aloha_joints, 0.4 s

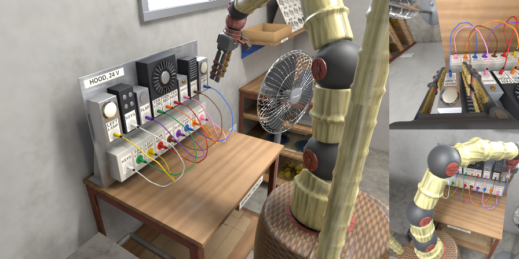R joints 38 7 19 84 14 56 -44, 570 -347 300, 32 0 -95, 0 100 0, 45. Torso joints 171. Camera -63 692 679, 53 -71 -47, -81 -58 -4
[0.659, 0.121, 0.326, 1.472, 0.244, 0.972, -0.767, 0.34, 0.171]

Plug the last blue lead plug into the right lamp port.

[0.693, -0.198, 0.378, 1.739, 0.460, 0.845, -0.930, 0.34, 0.171]
